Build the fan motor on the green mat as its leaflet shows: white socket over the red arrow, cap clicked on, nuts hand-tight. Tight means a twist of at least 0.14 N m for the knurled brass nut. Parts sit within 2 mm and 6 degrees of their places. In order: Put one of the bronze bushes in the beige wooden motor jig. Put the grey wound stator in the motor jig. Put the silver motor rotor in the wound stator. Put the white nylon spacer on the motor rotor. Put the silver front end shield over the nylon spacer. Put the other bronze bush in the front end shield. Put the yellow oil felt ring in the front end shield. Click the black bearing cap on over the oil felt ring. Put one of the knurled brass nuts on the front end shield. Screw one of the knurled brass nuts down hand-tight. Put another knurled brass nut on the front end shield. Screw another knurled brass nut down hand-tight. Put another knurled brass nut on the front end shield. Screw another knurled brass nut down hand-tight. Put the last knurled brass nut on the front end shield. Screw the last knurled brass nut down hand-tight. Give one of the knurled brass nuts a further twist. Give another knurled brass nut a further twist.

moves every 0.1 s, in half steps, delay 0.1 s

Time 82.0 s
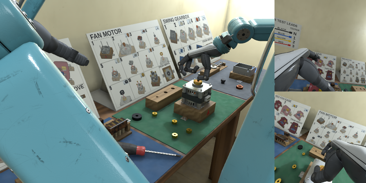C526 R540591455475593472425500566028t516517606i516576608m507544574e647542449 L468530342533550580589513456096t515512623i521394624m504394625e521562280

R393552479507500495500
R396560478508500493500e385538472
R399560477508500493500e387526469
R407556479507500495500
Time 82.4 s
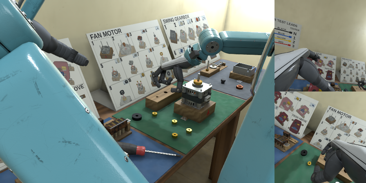C526 R518603451480595476425501566028t516517606i516576608m507544574e622551443 L468530342533550580589513456096t515512623i521394624m504394625e521562280

R416554482506500497500
R432546486506502497500
R448540488506502497500
R466532491
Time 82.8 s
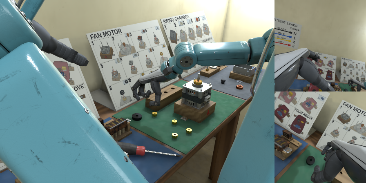C526 R505613448483596480425501566028t516517606i516576608m507544574e604552435 L468530342533550580589513456096t515512623i521394624m504394625e521562280

R483526493
R494514499502500501500
R498504499
hold
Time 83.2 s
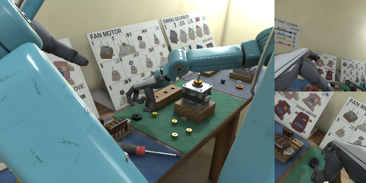C526 R503615447483597481425500566028t516517606i516576608m507544574e601552433 L468530342533550580589513456096t515512623i521394624m504394625e521562280

hold
hold
R496516498
R494530494
R494532494
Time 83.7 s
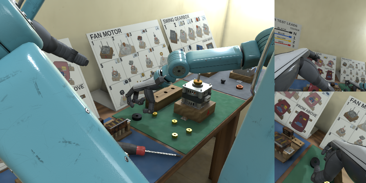C526 R503618447483597481425500566028t516517606i516576608m507544574e599553431 L468530342533550580589513456096t515512623i521394624m504394625e521562280

R494528494
R496522495
R497516496
hold
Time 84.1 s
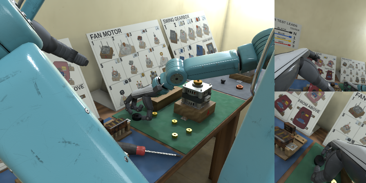C526 R502623446483597481425500566028t516517606i516576608m507544574e597553429 L468530342533550580589513456096t515512623i521394624m504394625e521562280

hold
hold
Rt500505500i500495500
hold
Ri500495500
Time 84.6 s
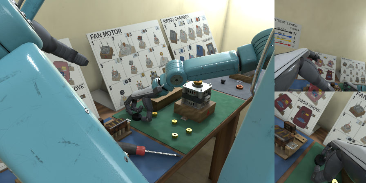C526 R502623446483597481425500566023t516521606i517573608m507544574e597553429 L468530342533550580589513456096t515512623i521394624m504394625e521562280

Ri501495500
Rt501501500i501495500
Rt501501500i501495500
Rt500502499i500496498m500500499
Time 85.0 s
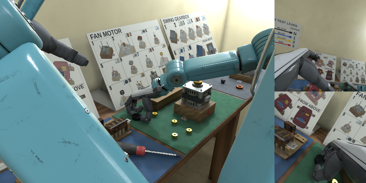C526 R502623446483597481425500566019t517522607i517568608m507544574e597553429 L468530342533550580589513456096t515512623i521394624m504394625e521562280

Rt500508497i501492496m500500497
Rt500513496i502489494
Rm500500497
Rt501514495i503485494m500500497
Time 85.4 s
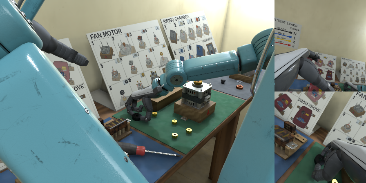C526 R502623446483597481425500566018t517523607i517568607m507544571e597553429 L468530342533550580589513456096t515512623i521394624m504394625e521562280

Rm500500497
Rt501514495m500500497
hold
Rm500500497
R508492502
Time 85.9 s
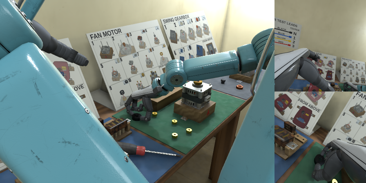C526 R502623446483597481425500566017t517523607i518568608m507544567e597553429 L468530342533550580589513456096t515512623i521394624m504394625e521562280

R522476505500498500500m500500497
R542458511500496500500
R562442515500494500500e582496551
R578432519500492500500m500501498
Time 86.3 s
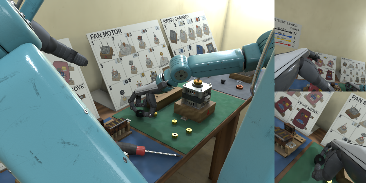C526 R510615448483597481424499564017t517524607i518568608m507544564e609554436 L468530342533550580589513456096t515512623i521394624m504394625e521562280

R585430519498490499500
R587428520498490499500
R586428522498492499500
R586428522498492499500
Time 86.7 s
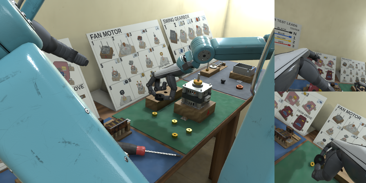C526 R526602452484597480420499560018t517524607i518568608m507545563e629548446 L468530342533550580589513456096t515512623i521394624m504394625e522562280

R586428522498490499500
R583434520498490499500
R575442518498492499500
R564454516498494499500
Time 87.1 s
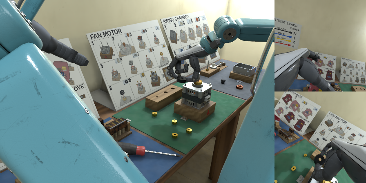C526 R546586456486597479416500555018t517524607i518568608m507545563e647537452 L468530342533550580589513456096t515512623i521394624m504394625e522562280

R556470514498496499500
R542488511500496500500
R524506506
R510512503
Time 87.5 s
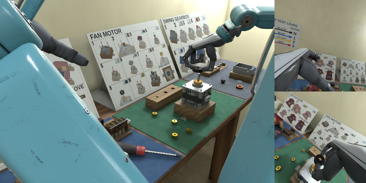C526 R555583459486597478415499552018t517524607i518568608m507545563e655531454 L468530342533550580589513456096t515512623i521394624m504394625e522562280

hold
hold
R500502500
hold
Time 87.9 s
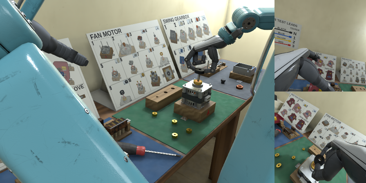C526 R555584459486597478415500552018t517524607i518568608m507545563e656531453 L468530342533550580589513456096t515512623i521394624m504394625e521562280

R500500500
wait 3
R499502502
hold
R500502500
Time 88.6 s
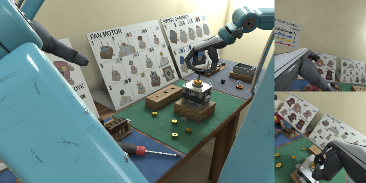C526 R555584459486597478415500552018t517524607i518568608m507545563e655531453 L468530342533550580589513456096t515512623i521394624m504394625e521562280

R500504500
R500508500
R500512500
R500514500
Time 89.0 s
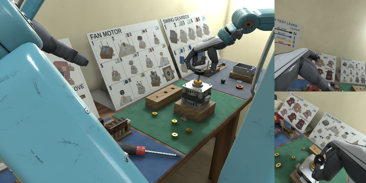C526 R555585459486597478415500552018t517524607i518568608m507545563e655531453 L468530342533550580589513456096t515512623i521394624m504394625e521562280

R500518500
R501522498
R500526500
R500526500
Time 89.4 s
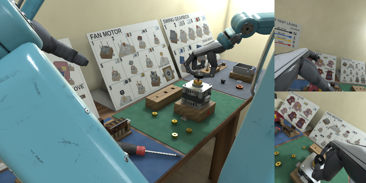C526 R555590459486597478415500552018t517524607i518568608m507545563e655533452 L468530342533550580589513456096t515512623i521394624m504394625e521562280

R500520500
R500514500
R500508500
hold
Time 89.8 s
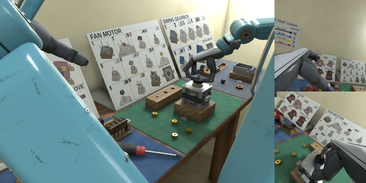C526 R555593459486597478415500552018t517524607i518568608m507545563e654535451 L468530342533550580589513456096t515512623i521394624m504394625e521562280

hold
hold
R500502500t502518492i502482491
R500506500t502519492i502481490
R500508500t502520491i503480490
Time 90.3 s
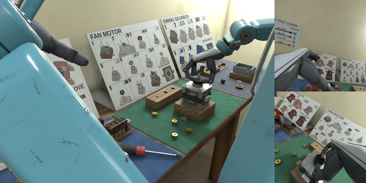C526 R555594459486597478415500552018t518523607i517568608m507545563e654535451 L468530342533550580589513456096t515512623i521394624m504394625e521562280

R500510500
R503512499
R503514499
R503516499
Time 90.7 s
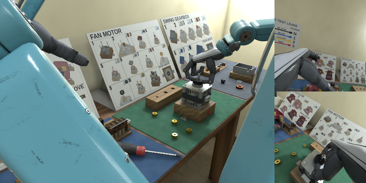C526 R555594459486597478415499552018t519523607i517568608m507545563e654535451 L468530342533550580589513456096t515512623i521394624m504394625e522562280

R502516501
R500518500
hold
hold
R500508500t500510497i502489496
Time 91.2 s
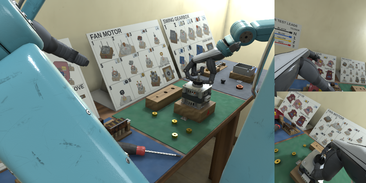C526 R555594459486597479415499552018t519523606i517568608m507545563e654535451 L468530342533550580589513456096t515512623i521394624m504394625e522562280

R500500500t499500500i500499500
R498500499498500499500t500499500i500501500
Rt500498500i500502500
R500500500t500497500i500502500
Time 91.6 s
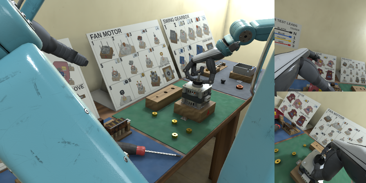C526 R555594459487597478415500552019t519522607i517569608m507545563e654535451 L468530342533550580589513456096t515512623i521394624m504394625e521562280

Rt500497500i500503500
Rt498495500i499506500m500499504
Rt498498500m500499506
Rm500500506
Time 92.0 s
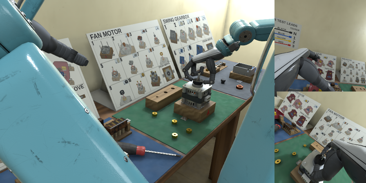C526 R555594459486597478415500552026t518518607i517574608m507544565e654535451 L468530342533550580589513456096t515512623i521394624m504394625e521562280

R500490500t500505500i501495500m500500508
R498466499t500506500i501495500e501480512
R484454496504496497500i501495500
R443484487510486494500i500496500
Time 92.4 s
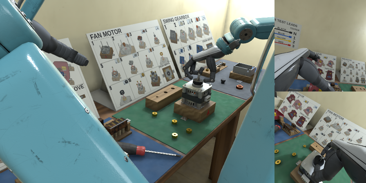C526 R555589459487597478415500552020t517522607i517571608m507544573e654532453 L468530342533550580589513456096t515512623i521394624m504394625e522562280

R405526478514478491500
R390556477515474492500
R394568477517474493500t500499499i500498499
R408572477519476494500i500500499
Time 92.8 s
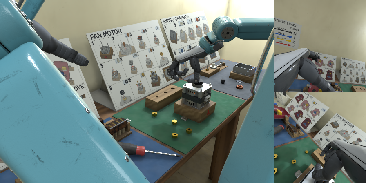C526 R536596455495599486407501538017t517524607i517568608m507544574e631542451 L467530342533550580589512456096t515512623i521394624m504394625e522562280

R420568480518478496500
R437562486515482497500t500503499i500497499m500500499
R456556490512486499500t501506499i501494499m500500497
R476544494507490499500t501506499i501494498
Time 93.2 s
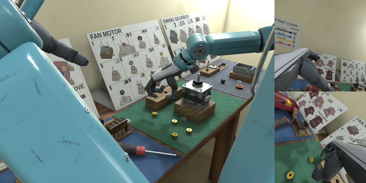C526 R520610452500600497403501523015t517525606i517566607m507544573e614547445 L468530342533550580589513456096t515512623i521394624m504394625e522562280

R490532497504494500500t500500501i499503501m500500502
Rm499500502
R500506500i499505502
Rm500500501
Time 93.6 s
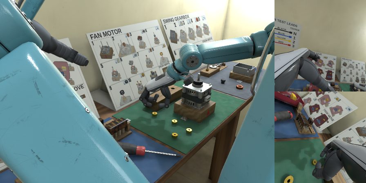C526 R518615451500600500402500519014t517527606i517567607m506544573e612548443 L468530342533550580589513456096t515512623i521394624m504394625e522562280

hold
hold
R500514500
R502530501
R500534500
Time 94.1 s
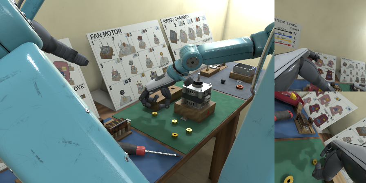C526 R518617451500600500402500520015t517526606i517568608m506544574e611548442 L468530342533550580589513456096t515512623i521394624m504394625e522562280

R500530500
R500522500
R500516500
R500508500
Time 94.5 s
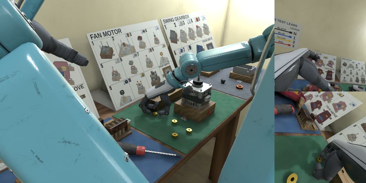C526 R518623451500600500402500520015t517526606i517568608m506544574e609550440 L468530342533550580589513456096t515512623i521394624m504394625e522562280

hold
hold
Rt501505500i501495500
hold
Ri501495500
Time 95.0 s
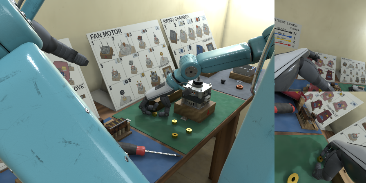C526 R518624451500600500402500520010t517529606i518564608m506544574e609550440 L468530342533550580589513456096t515512623i521394624m504394625e522562280

Rt500502500i500495500
Ri500495500
Rt500502500i500497500
Rt500499499i500499499
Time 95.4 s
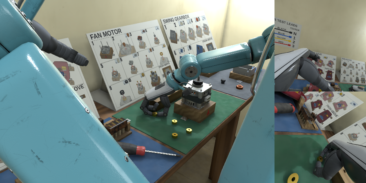C526 R518624451500600500402500520006t517531607i518560608m507544574e609550440 L468530342533550580589513456096t515512623i521394624m504394625e522562280

Rt501502498i501497498m500500497
Rt500505497i501494496
Rm500500497
Rt500506498i501493497m500500497
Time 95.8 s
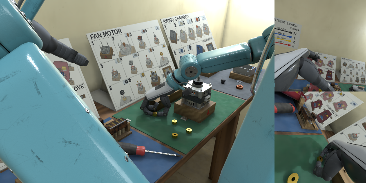C526 R518624451500600500402500520004t518532605i518559607m507544571e609550440 L468530342533550580589513456096t515512623i521394624m504394625e522562280

Rm500500497
Rm500500497
Rm500500497
hold
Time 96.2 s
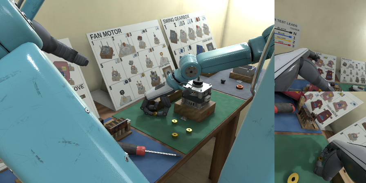C526 R518624451500600500402500520004t518533606i518559607m507544568e609550440 L468530342533550580589513456096t515512623i521394624m504394625e522562280

R500486500500498500500m500500497
R502460501500496500500t500504498i501494498m500500497
R510430507500490500500t500502499i501496499m500500497
R520408513500486500500t500501499m500501498e538460552
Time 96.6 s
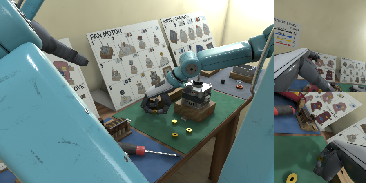C526 R519616452500600500401500516004t518533606i518560608m507544564e612547444 L468530342533550580589513456096t515512623i521394624m504394625e522562280

R539400521500482500500i501495498m500501500
R559404530498480499500t500502498i501494497m500501500
R577416539498480499500t500503498
R590432549498480499500t500504498i501493496m500500499
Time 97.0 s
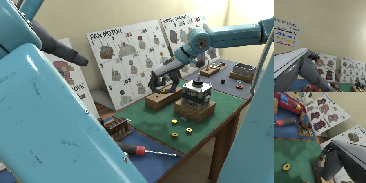C526 R528598457499600500400499504004t518533606i518560608m507545564e626537455 L468530342533550580589513456096t515512623i521394624m504394625e521562280

R593450550498482499500
R590466549498482499500t499505498i501492496
R580486541498484499500
R563506534500488500500
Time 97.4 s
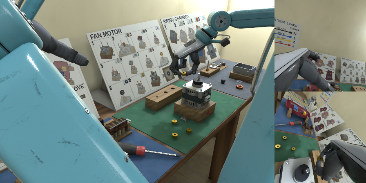C526 R547588467500600500400500491004t518533606i518559608m507545563e642528459 L468530342533550580589513456096t515512623i521394624m504394625e521562280

R542522523501492498500t500504498i501494497
R519528510499494497500t500501499i501496498
R505524503m500500501
hold
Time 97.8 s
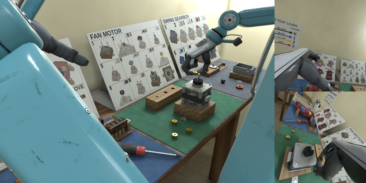C526 R555593471500600500401500485004t518533606i518560608m507545563e645528459 L468530342533550580589513456096t515512623i521394624m504394625e521562280

R500502500m500500502
hold
hold
hold
R500500500499500502500
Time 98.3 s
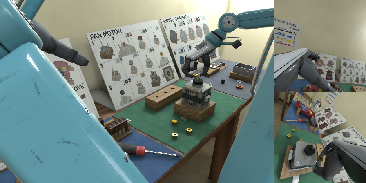C526 R555593471501600500401501485005t518533606i518560608m507545565e645528459 L468530342533550580589513456096t515512623i521394624m504394625e521562280

R499502502498500504500
hold
R500504500497500501500
R500506500497500501500
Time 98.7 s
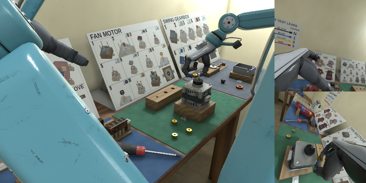C526 R554594471499600498401499485005t518533606i518560608m507545565e645528458 L468530342533550580589513456096t515512623i521394624m504394625e521562280

R500508500
R500510500
R500510500
hold
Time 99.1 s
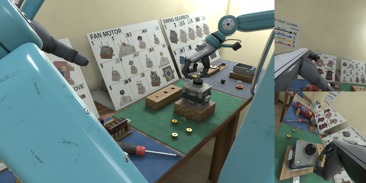C526 R554596471499600498401498485005t518533606i518560608m507545565e644529458 L468530342533550580589513456096t515512623i521394624m504394625e521562280

R500502500
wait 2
Rt500501499i500498499
Rt500500501i500499500
Rt500499500i500501500
Rt500498500i500502500
Rt500497501i500502500
Rt500497501i500503500
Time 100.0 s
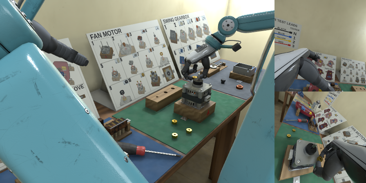C526 R554596471499600498401498485009t518529608i518563608m507545565e644529458 L468530342533550580589513456096t515512623i521394624m504394625e521562280

Rt500498500
Rt500500499m500499504
Rm500499507
Rt499501499m500499507
Rm500500505
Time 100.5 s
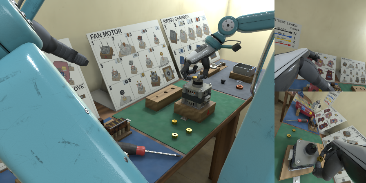C526 R554596471499600498401498485010t518529607i518564608m507544571e644529458 L468530342533550580589513456096t515512623i521394624m504394625e521562280

hold
Rm500500502
R494500506
R483500514504500497500
R484500500
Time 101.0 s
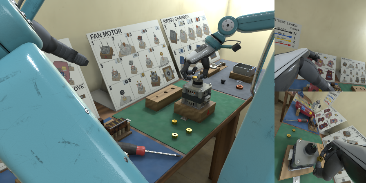C526 R554596472499600498401499485009t517529606i518564608m507543574e642530458 L468530342533550580589513456096t515512623i521394624m504394625e521562280

R493500467
R511500458
R527500476t504501500
R527500513t503501499
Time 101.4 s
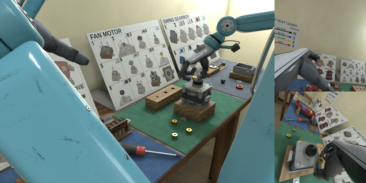C526 R554596468500600499401499485010t516529607i518564608m507543574e646529458 L468530343533550580589513456096t515512623i521394624m504394625e521562280

R512500545501500498500t501500500
R491502543
R473500520i499498498e469502506
R470500479i499499499e480502503
